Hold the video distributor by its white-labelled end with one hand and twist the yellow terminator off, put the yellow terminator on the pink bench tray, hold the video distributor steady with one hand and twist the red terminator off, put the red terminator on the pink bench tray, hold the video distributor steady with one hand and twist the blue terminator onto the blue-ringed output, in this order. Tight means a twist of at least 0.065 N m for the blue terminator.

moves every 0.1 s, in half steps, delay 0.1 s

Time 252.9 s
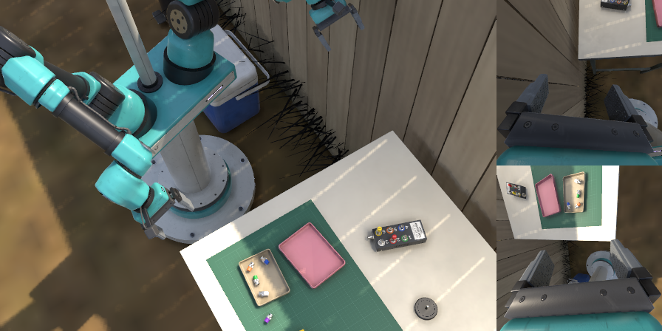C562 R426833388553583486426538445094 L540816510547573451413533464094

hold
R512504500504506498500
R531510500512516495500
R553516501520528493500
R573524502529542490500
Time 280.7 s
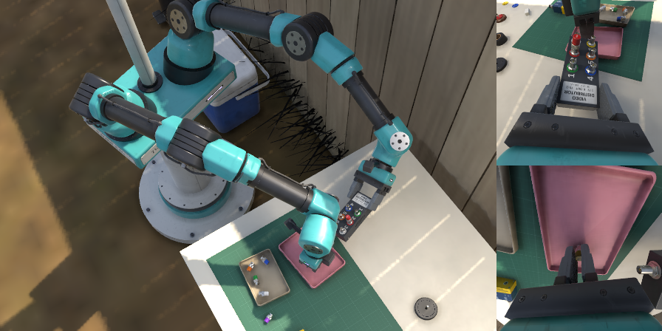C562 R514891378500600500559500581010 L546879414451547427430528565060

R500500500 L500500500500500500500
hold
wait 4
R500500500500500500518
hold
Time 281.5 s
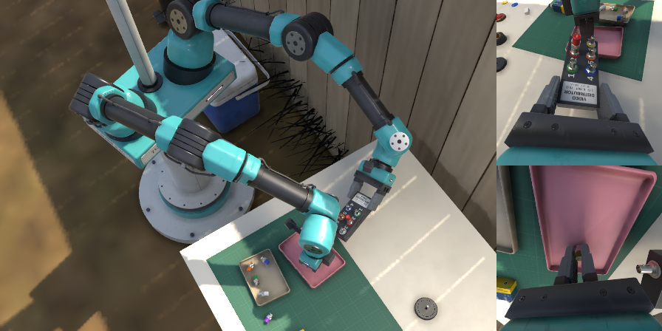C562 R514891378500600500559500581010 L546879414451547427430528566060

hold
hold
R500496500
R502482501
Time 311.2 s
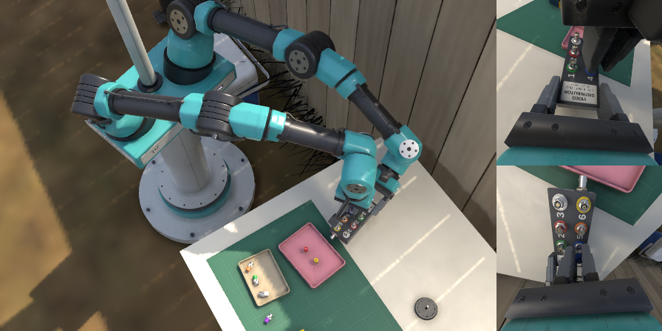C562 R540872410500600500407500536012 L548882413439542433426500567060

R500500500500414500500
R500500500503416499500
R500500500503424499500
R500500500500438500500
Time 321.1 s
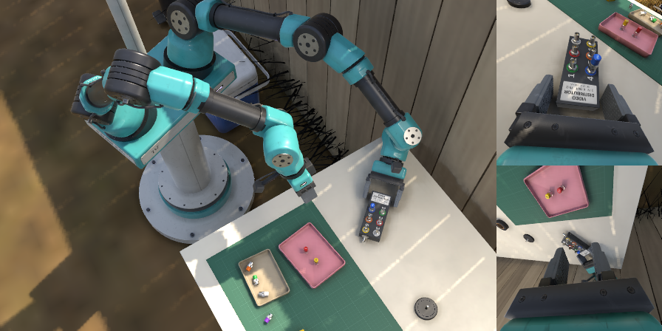C562 R509849411530594483458528586040 L561893420467543416407499536080

L529498499498492499500
L536498498500484500500
L541500497500478500500
L544500496500474500500
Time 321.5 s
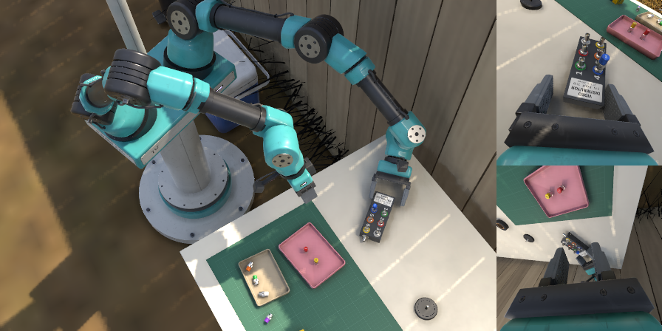C562 R509849411530594483458528586040 L567893420473543414405500530080

L542498492500474500500
L541498490500474500500
L539500486500472500500
L538500483500472500500
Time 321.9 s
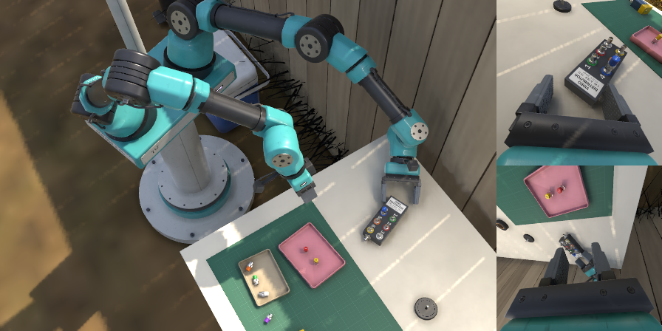C562 R509849411530594483458528586040 L576893419489543410401500512080

L533500480500474500500
L531500479500474500500
L529500475500474500500
L527498474500474500500
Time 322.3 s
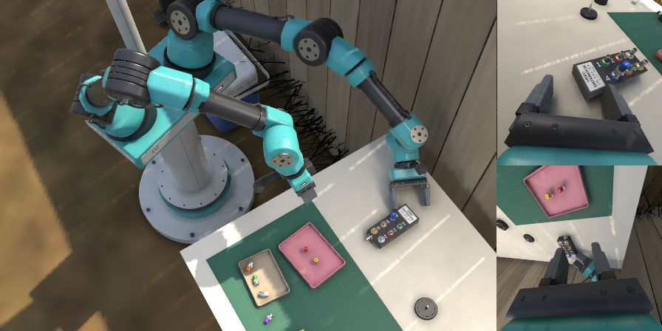C562 R509849411530594483458528586040 L584893415507543410400500492080

L522500476500476500500
L518500478498478499500
L511500481498484499500
L508500486500488500500
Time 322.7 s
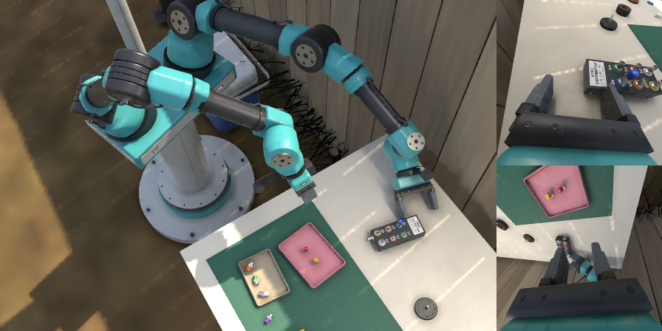C562 R509849411530594483458528586040 L589893410523543413403499474080

L505500491
L502500497500498500500
L500500500
hold
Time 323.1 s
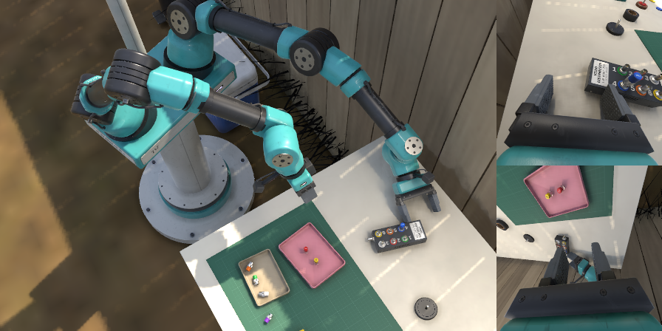C562 R509849411530594483458528586040 L590893408528543414405499469080

L500498500
L501488503
L499474506
L494458510
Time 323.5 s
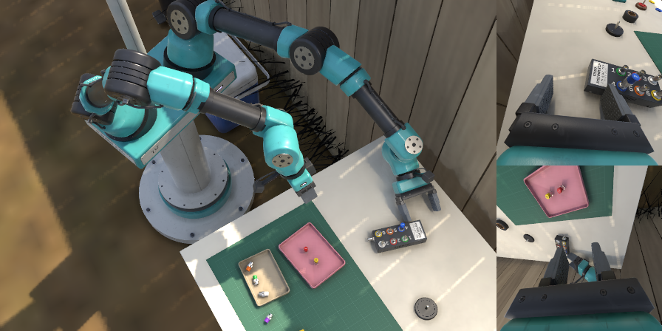C562 R509849411530594483458528586040 L590891408528542414405499469080

L489450514
L483448520
L476456525
L472460528
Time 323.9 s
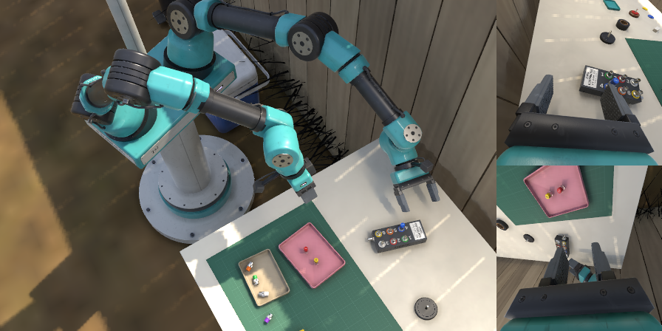C562 R509849411530594483458528586040 L587880412528542414405499469080

L476468525
L481476521
L486482515
L490490508
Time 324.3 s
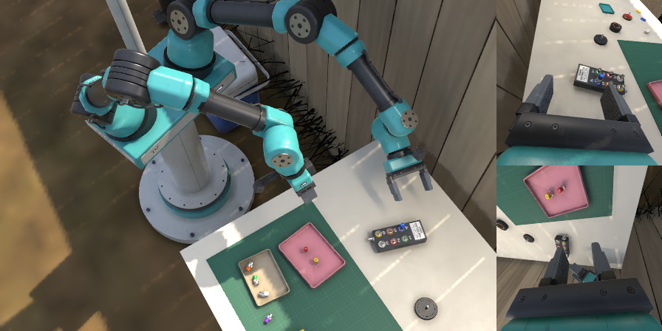C562 R509849411530594483458528586040 L582874417528542414405499469080

L496496502
hold
hold
hold
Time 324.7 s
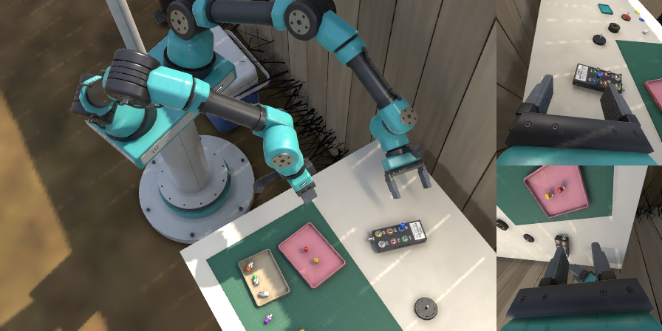C562 R509849411530594483458528586040 L581873417528543414405499469080

hold
hold
hold
hold
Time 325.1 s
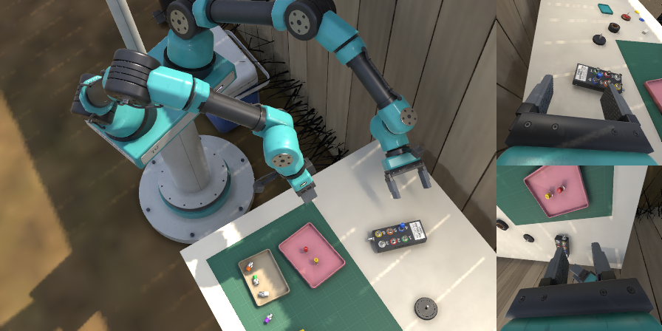C562 R509849411530594483458528586040 L581873417528543414405499469080

hold
hold
hold
hold
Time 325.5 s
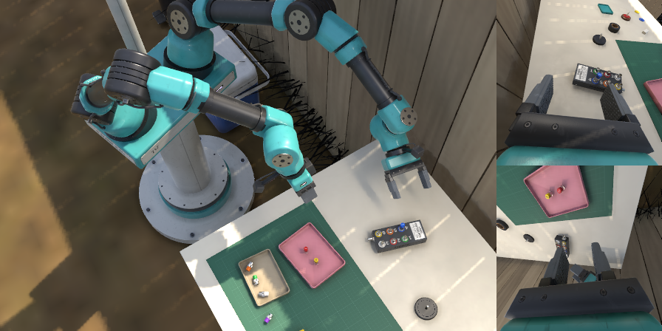C562 R509849411530594483458528586040 L581873417528543414405499469080

done
